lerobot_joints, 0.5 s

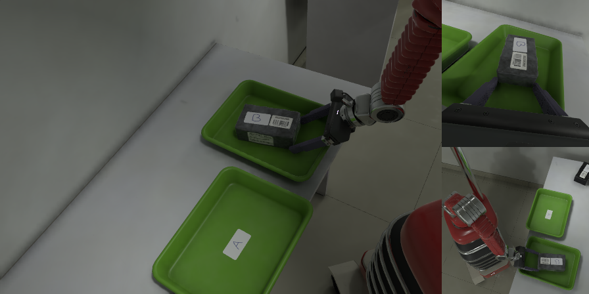R joints -20 39 131 134 41 10, 497 305 22, 40 64 -66, 85 -53 0, 99. Camera -152 531 894, 61 0 -79, -20 -97 -16
{"j1.pos": -19.5, "j2.pos": 38.7, "j3.pos": 131.0, "j4.pos": 134.4, "j5.pos": 41.1, "j6.pos": 9.7, "grip.pos": 77}

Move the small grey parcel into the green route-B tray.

{"j1.pos": -19.5, "j2.pos": 38.8, "j3.pos": 131.0, "j4.pos": 134.3, "j5.pos": 41.2, "j6.pos": 9.8, "grip.pos": 100}
